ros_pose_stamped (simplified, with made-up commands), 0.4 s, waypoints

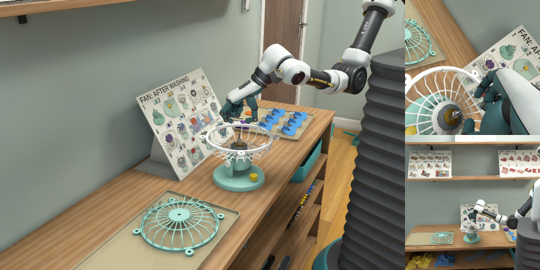R 570 -284 189, 3 0 -100, 78 -62 2, 22, tips 16 22 106, 17 72 108, 6 44 74, -10 40 66, -21 40 59. Base. Camera 1295 485 627, -55 -73 -41, -79 61 -2
pose: {position: {x: 0.5701, y: -0.2840, z: 0.1894}, orientation: {x: 0.900, y: 0.436, z: 0.011, w: 0.007}}
gripper: {position: 0.0216}
thumb: {thumb_x: 0.0163, thumb_y: 0.0215, thumb_z: 0.1060}
index: {index_x: 0.0166, index_y: 0.0722, index_z: 0.1075}
middle: {middle_x: 0.0061, middle_y: 0.0439, middle_z: 0.0744}
ring: {ring_x: -0.0098, ring_y: 0.0398, ring_z: 0.0655}
little: {little_x: -0.0213, little_y: 0.0397, little_z: 0.0590}
base: {forward: 0.0000, left: 0.0000, turn_left: 0.000}

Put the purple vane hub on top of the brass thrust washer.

pose: {position: {x: 0.5700, y: -0.2839, z: 0.1895}, orientation: {x: 0.898, y: 0.440, z: 0.007, w: 0.001}}
gripper: {position: 0.0349}
thumb: {thumb_x: 0.0173, thumb_y: 0.0115, thumb_z: 0.1200}
index: {index_x: 0.0176, index_y: 0.0862, index_z: 0.1225}
middle: {middle_x: 0.0051, middle_y: 0.0469, middle_z: 0.0965}
ring: {ring_x: -0.0099, ring_y: 0.0393, ring_z: 0.0654}
little: {little_x: -0.0214, little_y: 0.0390, little_z: 0.0597}
base: {forward: -0.0002, left: -0.0001, turn_left: 0.000}
